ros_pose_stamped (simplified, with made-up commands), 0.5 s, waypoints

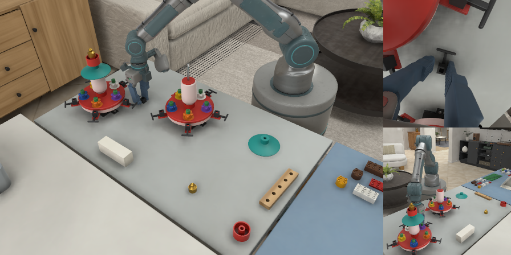R 462 -448 766, 0 0 -100, -100 -3 0, 28. Base. Camera 1216 465 1640, -56 -49 -67, -64 77 -3
pose: {position: {x: 0.4616, y: -0.4481, z: 0.7662}, orientation: {x: 0.716, y: -0.698, z: 0.001, w: 0.001}}
gripper: {position: 0.0282}
base: {forward: 0.0000, left: 0.0000, turn_left: 0.000}

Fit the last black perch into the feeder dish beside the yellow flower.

pose: {position: {x: 0.4630, y: -0.4475, z: 0.7700}, orientation: {x: 0.716, y: -0.698, z: 0.001, w: 0.002}}
gripper: {position: 0.0000}
base: {forward: 0.0001, left: 0.0001, turn_left: 0.000}
